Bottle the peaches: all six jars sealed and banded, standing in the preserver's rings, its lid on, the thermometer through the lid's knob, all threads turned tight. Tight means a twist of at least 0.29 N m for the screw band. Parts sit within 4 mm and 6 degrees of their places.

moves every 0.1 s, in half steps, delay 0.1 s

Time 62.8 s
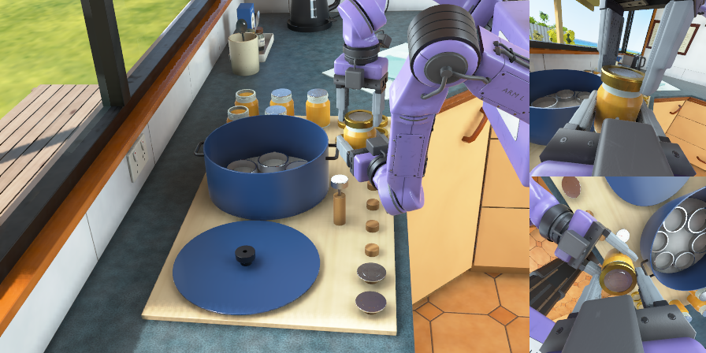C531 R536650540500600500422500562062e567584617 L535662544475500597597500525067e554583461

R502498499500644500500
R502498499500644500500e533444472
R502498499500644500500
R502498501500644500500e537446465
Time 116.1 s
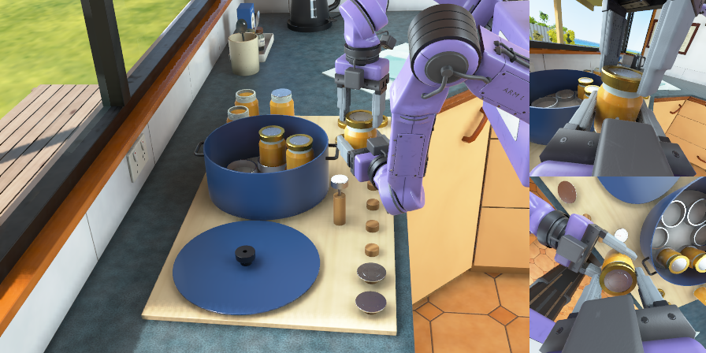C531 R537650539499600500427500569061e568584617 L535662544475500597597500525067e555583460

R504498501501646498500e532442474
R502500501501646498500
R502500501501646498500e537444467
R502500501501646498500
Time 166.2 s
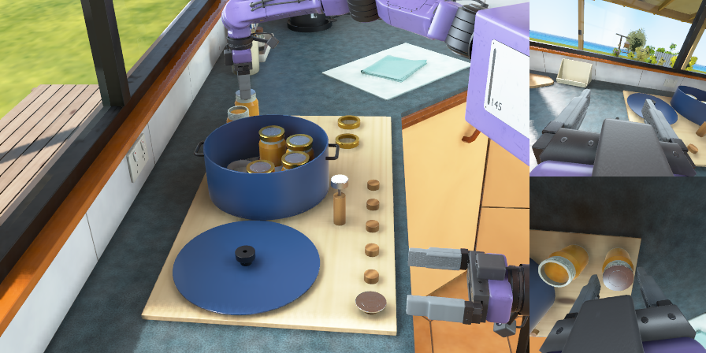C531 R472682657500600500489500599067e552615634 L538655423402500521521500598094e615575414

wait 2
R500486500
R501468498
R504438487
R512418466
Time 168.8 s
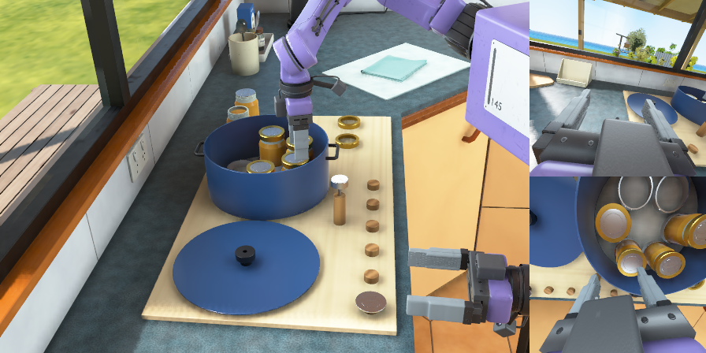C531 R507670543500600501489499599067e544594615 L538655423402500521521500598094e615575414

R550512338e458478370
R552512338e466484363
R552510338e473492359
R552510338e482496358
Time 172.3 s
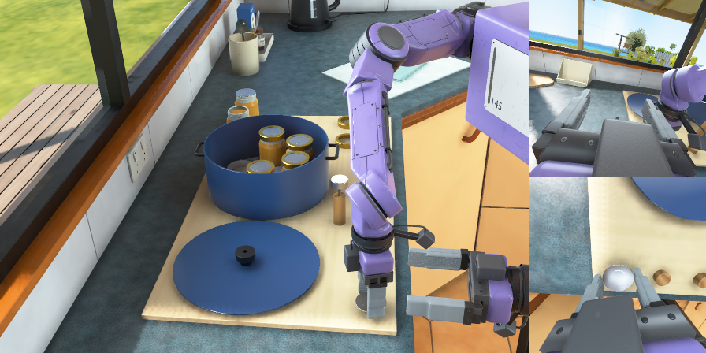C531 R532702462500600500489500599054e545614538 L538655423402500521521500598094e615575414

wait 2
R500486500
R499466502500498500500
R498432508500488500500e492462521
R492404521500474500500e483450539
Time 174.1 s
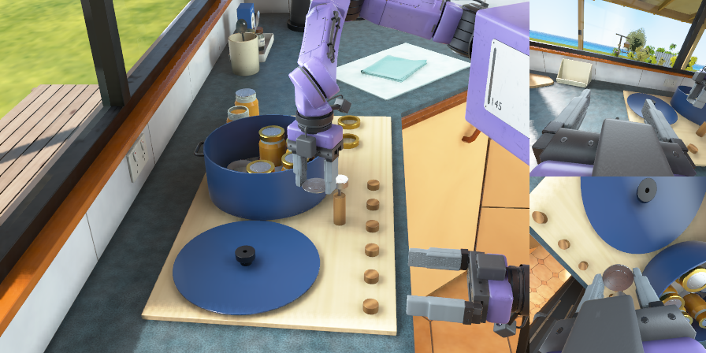C531 R509671520500600500410500544053e534602600 L538655423402500521521500598094e615575414

R443490656502432501500
R441490656502432501500
R441490656502432501500
R441492658502434499500e551532591
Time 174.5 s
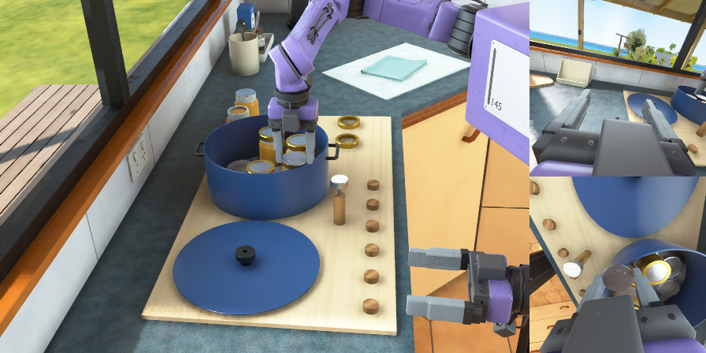C531 R501670542499600500401499513053e539606614 L538655423402500521521500598094e615575414

R442492658502434499500e550536581
R442492658502434499500
R442490658502434501500
R442490658500434500500
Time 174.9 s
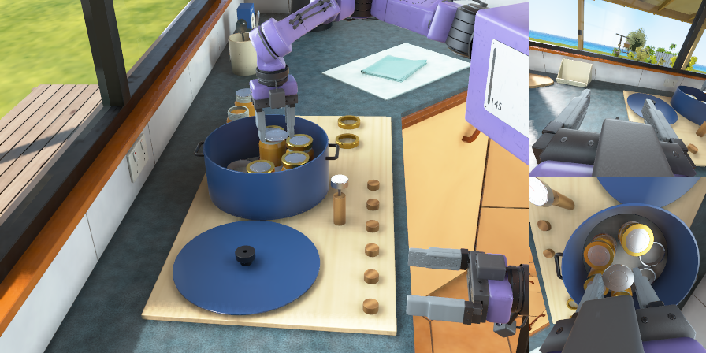C531 R491668569500600500404500472053e549612630 L538655423402500521521500598094e615575414

R441490656500434500500
R441490656500434500500
R442490654502432501500
R443492656501432502500e516516517
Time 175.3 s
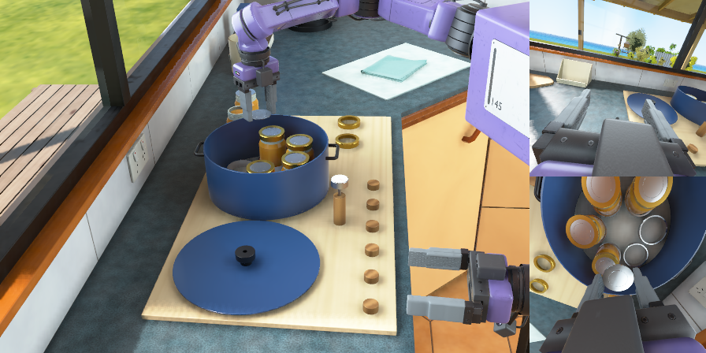C531 R483666591500600499418500443053e553614635 L538655423402500521521500598094e615575414

R443496656501434502500e506516508
R444504654502434501500
R447522641502438501500
R455540622502442501500
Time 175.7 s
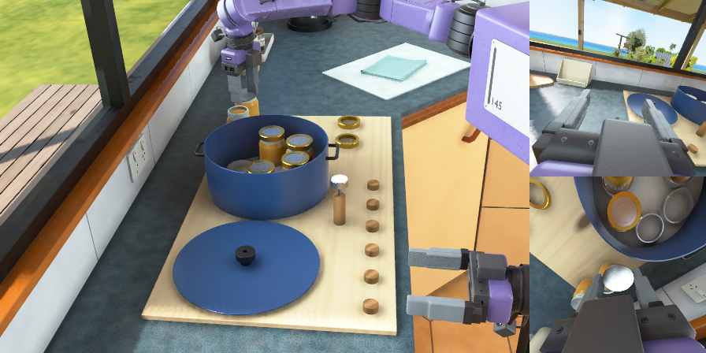C531 R473666618500600499447500415053e554616636 L538655423402500521521500598094e615575414

R468550584501454502500
R481548551501468502500
R492534523
hold
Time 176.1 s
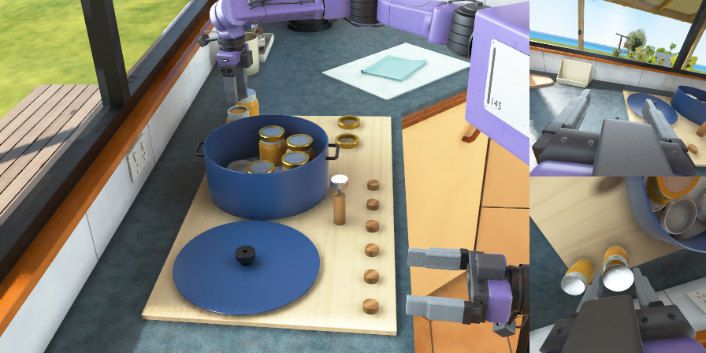C531 R469673629500600499466500406053e553618635 L538655423402500521521500598094e615575414

hold
hold
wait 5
R500506500
R500514500
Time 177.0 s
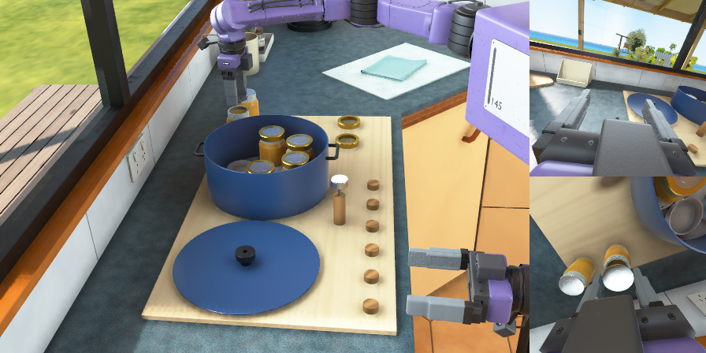C531 R468674630500600500467500406053e552619635 L538655423402500521521500598094e615575414

R499528502
R499536502
R499536502
R499530502
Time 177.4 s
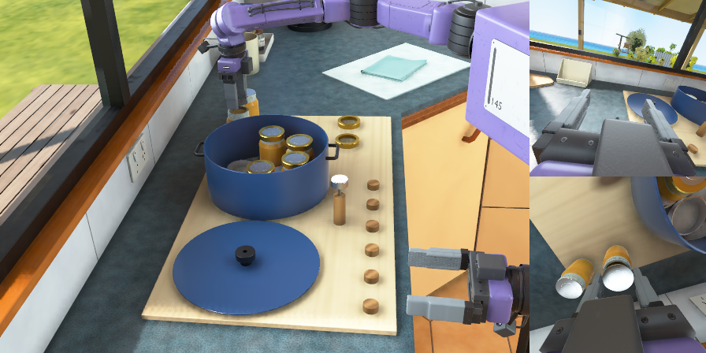C531 R468679630500600500467500406053e552620634 L538655423402500521521500598094e615575414

hold
R502508501500498500514
hold
hold
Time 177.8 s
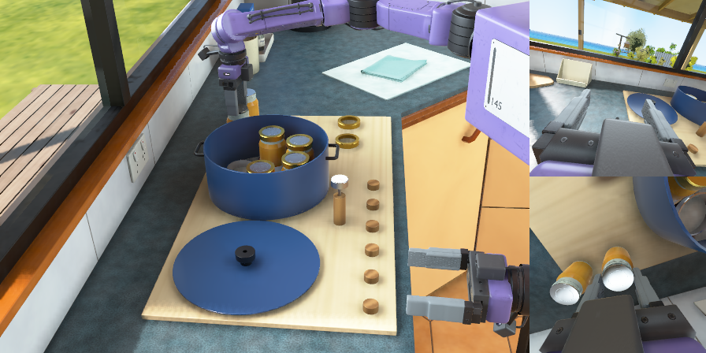C531 R468682630500600500467500405060e552620634 L538655423402500521521500598094e615575414

R500500500
hold
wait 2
R500484500 L498502516501502498500
R504470499500498500500 L494502536499506498500
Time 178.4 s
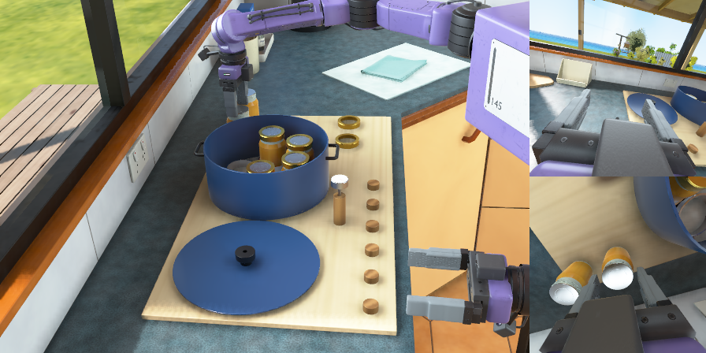C531 R468682630500600500468500405067e552620634 L538655423402500521521500598094e615575414

R526454495500486500500 L490506572498514493500
R554454493500470500506 L485508604496520491500
R596474486500450500500 L483510634495526488500
R628504480500436500500 L480510650494530490500
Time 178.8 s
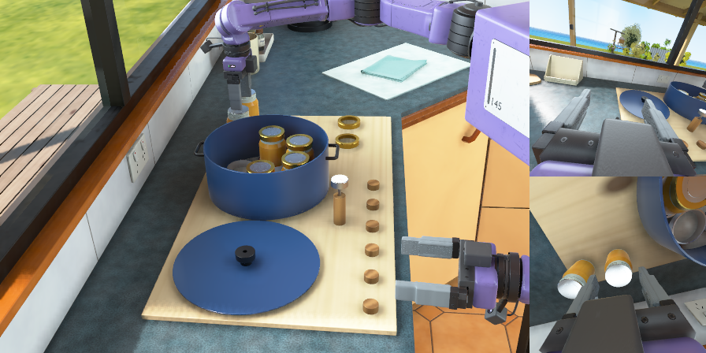C531 R473675629499600500476500403073e555619637 L536656434404504528528500596094e613574416

R652530477501428498500 L480512659496532491500
R662544473499426498500 L480512659498534493500
R664550472499440498500 L480512659498534493500
R664552472499458498500e638516541 L478510656499534496500
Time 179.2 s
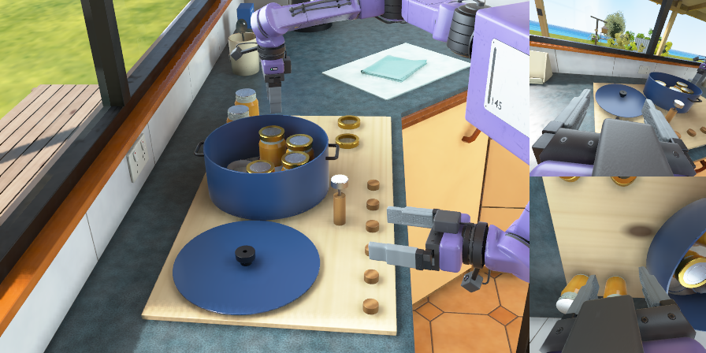C531 R496679626499600500514500401073e574621649 L533658459411509544544501590094e605573422

R666552472499478498500 L478508658501534498500
R663552474 L480508659502534499500
R655552473 L480508659504532501500
R640554475 L480508657503532503500
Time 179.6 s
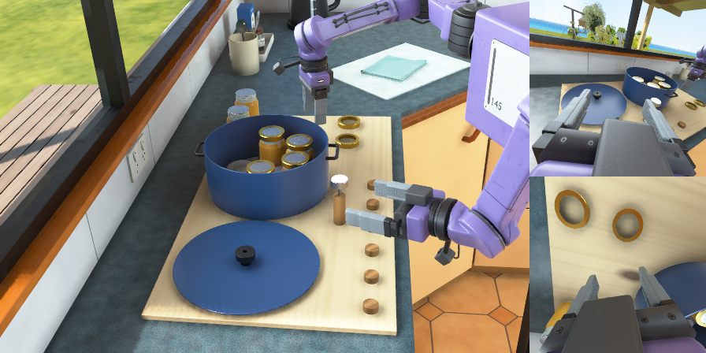C531 R524688621499600500528500404073e601624654 L529660487422510561561499579094e593576432

R605552480 L480506657505532505500
R568544488 L479506654507532506500
R533530493 L480504650508532509500
L481504640508528509500
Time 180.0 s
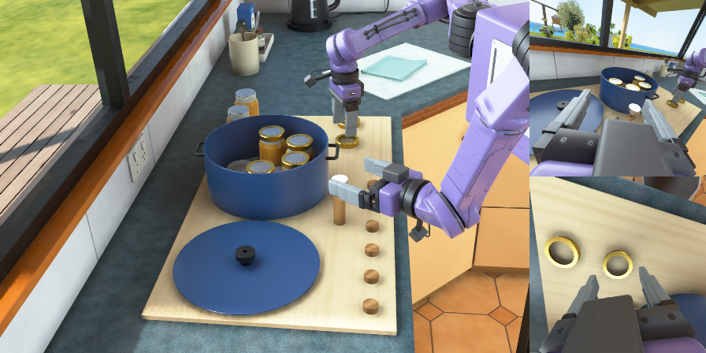C531 R538695619500600500528500404073e612624654 L526661509432506573573499569094e585580440

L484504614508522509500
L489502582507516506500
L494500544
L497498518
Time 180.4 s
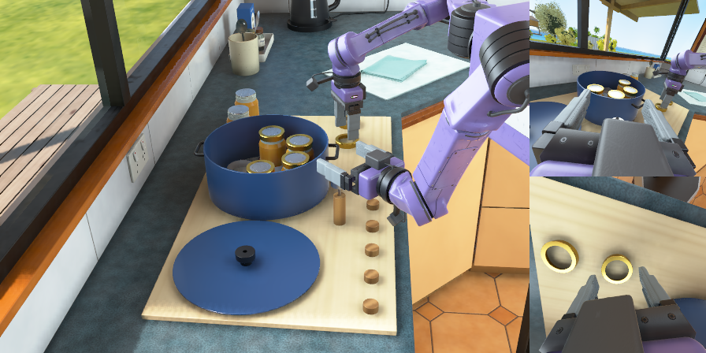C531 R539697619500600500528500404073e613624654 L524661528441500581581500559094e577588449

hold
R500500500
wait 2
R502506501
R502516501
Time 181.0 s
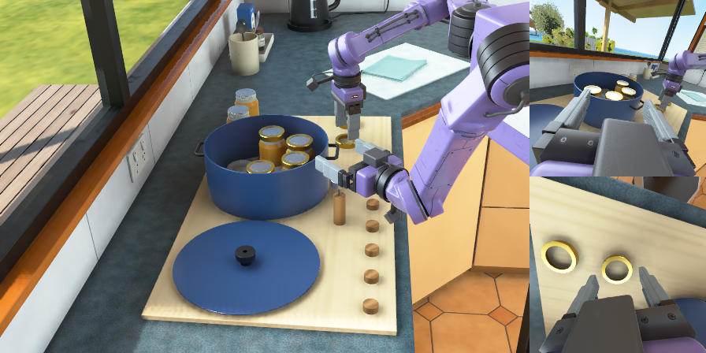C531 R539697618500600500528500404073e613624654 L524661528442500581581500558094e577588449

R501530502
R501542502 L500500500
R501542502
R502534501
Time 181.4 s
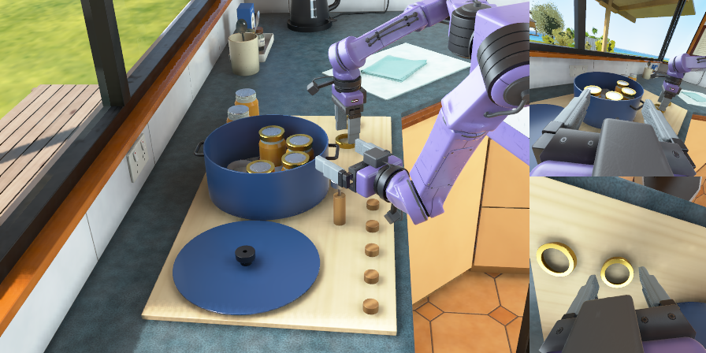C531 R539701619500600500528500404073e612625654 L524661528442500581581500558094e577588449

hold
R500508500
hold
hold
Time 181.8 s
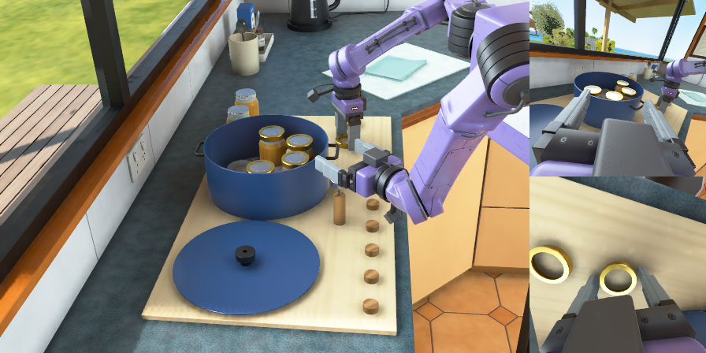C531 R539705619500600500528500404073e611625654 L524661528442500581581500558094e577588449

hold
R500500500500500500477
hold
hold
hold
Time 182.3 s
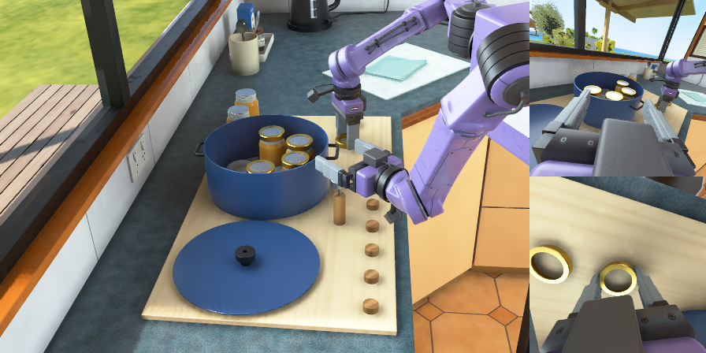C531 R539705619500600500528500404061e611625654 L524661528442500581581500558094e577588449

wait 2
R501484498
R498466499
R480438503
R457418506500502500500
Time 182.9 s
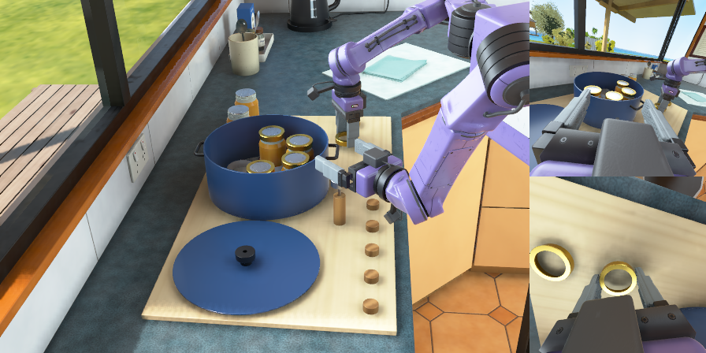C531 R538701619500600500528500404061e612625654 L524661528442500581581500558094e577588449

R418412512500504500500
R385418517
R357432522500504500500
R343446524500506500500
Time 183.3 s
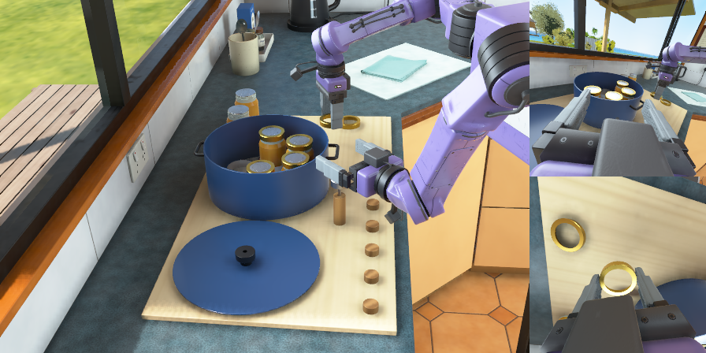C531 R523687622501600499526499403061e600624654 L524661528442500581581500558094e577588449

R337454524
R337460524501506502500
R335462524501506502500
R337464524
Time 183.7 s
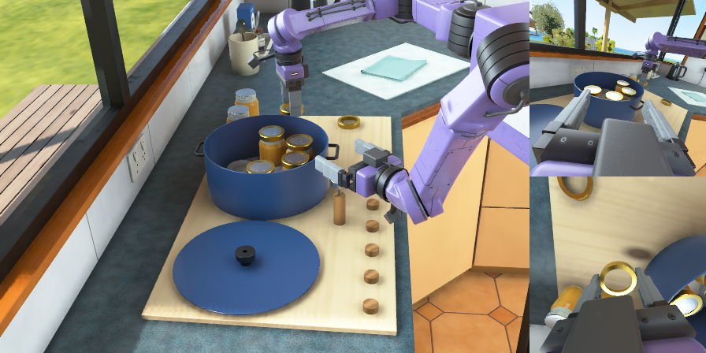C531 R500681625501600499523499403061e582622652 L524661528442500581581500558094e577588449

R343468524501506502500
R356472524
R389486518
R423500514503502503500
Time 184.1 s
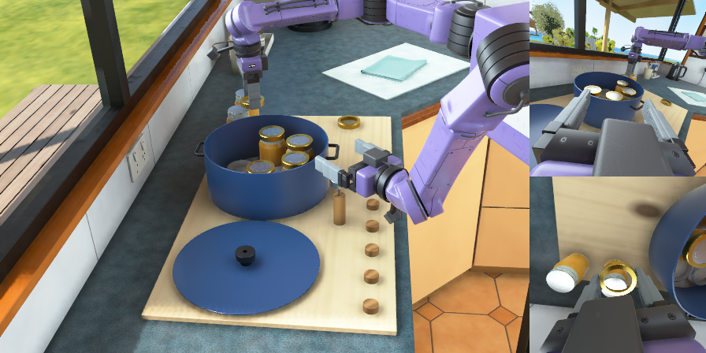C531 R474676629501600499520499402061e557619638 L523661528442500581581500558094e577588449

R460506509
R481506507
hold
R499502502
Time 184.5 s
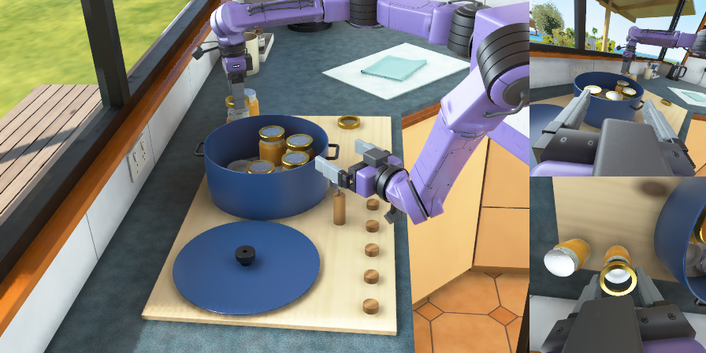C531 R468677630500600500520500402061e552619635 L524661528442500581581500558094e577588449

hold
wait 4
R500504500
R500512500
R501524498
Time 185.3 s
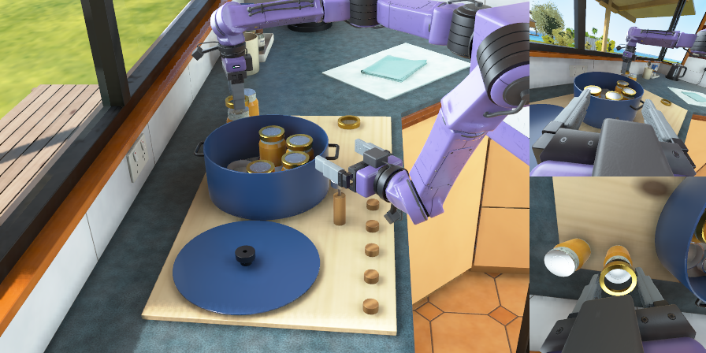C531 R468677630500600500520500402061e552619634 L524661528442500581581500558094e577588449

R501532498
R500532500
R500526500
hold
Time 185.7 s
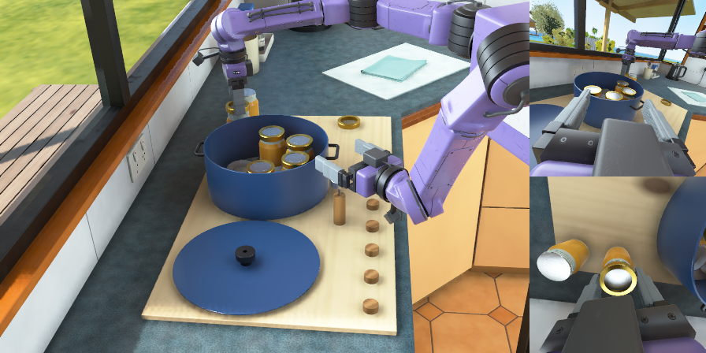C531 R468681630500600500520500402061e552620634 L524661528442500581581500558094e577588449

R502508501500504500500
R500506500500524500500e501506504
R500506500500550500500
R500508500500588500500
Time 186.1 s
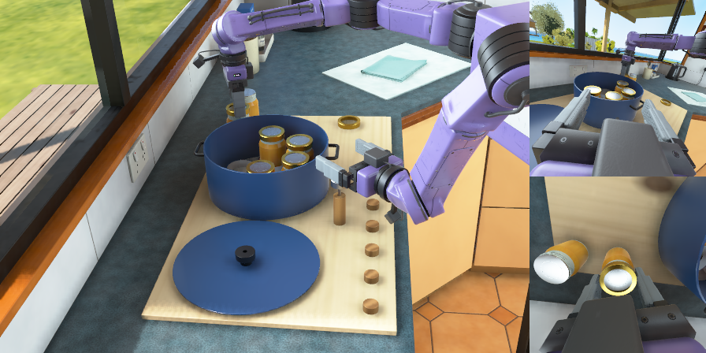C531 R468682630500600500514500401061e552621634 L524661528442500581581500558094e577588449

R500508500500618500500
R500508500500640500500
R500508500500648500500e501500502
R502508501500650500500
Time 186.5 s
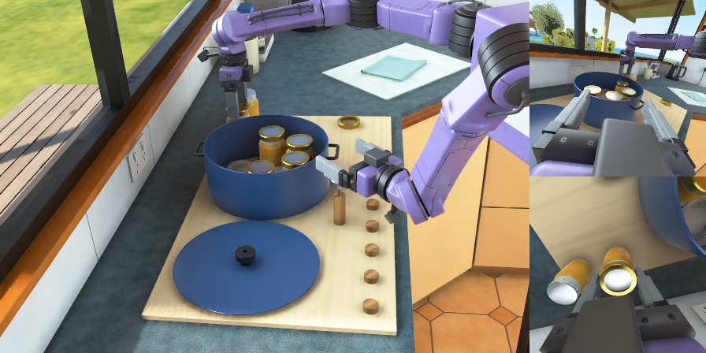C531 R468682630500600500463500407061e552620634 L524661528442500581581500558094e577588449

R502508501500652500500
R502508501498652499500
R502508501498652499500
R502508501498652499500
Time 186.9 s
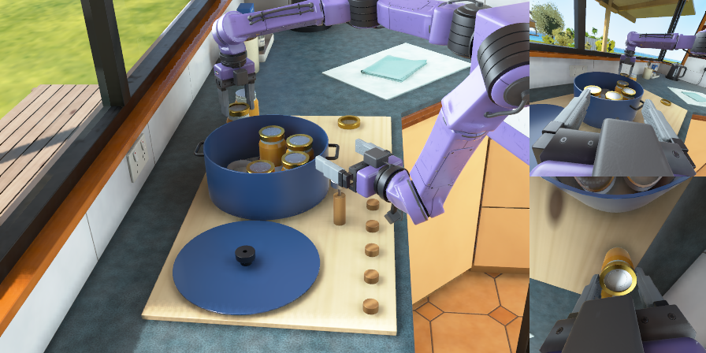C531 R468683630499600500407500464061e552619634 L524661528442500581581500558094e577588449

R502508501498652499500e498500501
R502508501498652499500
R502508501501652498500
R502508501501652498500
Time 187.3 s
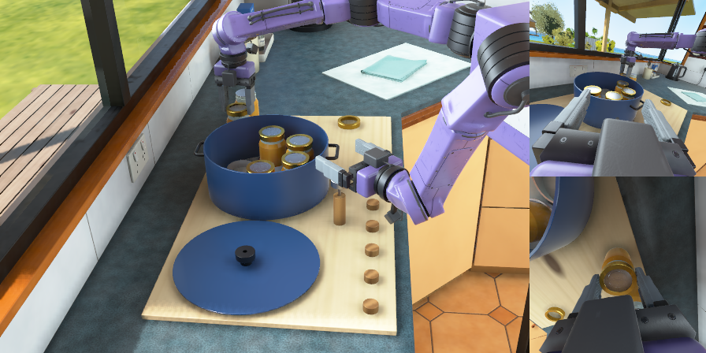C531 R468683630499600500410499544061e552618634 L524661528442500581581500558094e577588449

R502508501501652498500
R502508499498652499500
R500508500500652500500e500498500
R501508498500652500500
